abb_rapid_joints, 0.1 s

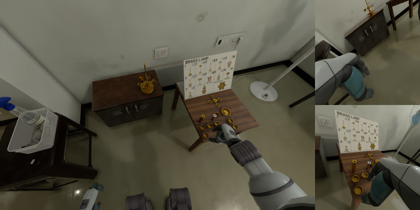R joints -4 31 7 129 3 -55 67, 436 -376 495, 18 22 -96, 78 -62 0, 28, tips 22 24 153, 22 91 155, 9 54 93. L joints -22 15 9 116 21 -23 -4, 200 339 336, -1 0 -100, -100 0 1, 45, tips 21 -25 153, 30 -91 154, 6 -91 154. Torso joints 280. Base. Head -7 58. Camera 246 -8 1214, 52 -6 -85, -12 -99 0
T_ROB_R: MoveAbsJ [-3.9,30.8,6.9,129.4,2.8,-54.8,66.8], vmax, fine, tool0;
T_ROB_R: g_MoveTo 27.7;
T_ROB_R: Set_thumb [21.5,24.5,153.0];
T_ROB_R: Set_index [21.9,91.1,154.9];
T_ROB_R: Set_middle [8.7,54.0,92.6];
T_ROB_L: MoveAbsJ [-22.1,14.5,9.2,116.1,21.0,-22.7,-4.3], vmax, fine, tool0;
T_ROB_L: g_MoveTo 45.5;
T_ROB_L: Set_thumb [21.3,-25.0,152.7];
T_ROB_L: Set_index [29.8,-90.7,154.5];
T_ROB_L: Set_middle [5.8,-91.2,154.2];
Set_torso [280.3];
Set_base [0.0,0.0,0.0];
Set_head [-7.0,58.1];

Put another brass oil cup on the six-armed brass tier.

T_ROB_R: MoveAbsJ [-3.0,30.1,5.9,128.6,2.0,-54.8,66.6], vmax, fine, tool0;
T_ROB_R: g_MoveTo 27.8;
T_ROB_R: Set_thumb [21.6,24.2,153.0];
T_ROB_R: Set_index [21.6,91.4,154.1];
T_ROB_R: Set_middle [8.6,53.8,91.9];
T_ROB_L: g_MoveTo 45.6;
T_ROB_L: Set_thumb [21.4,-24.8,152.8];
Set_base [0.1,0.0,0.0];
Set_head [-6.8,58.1];
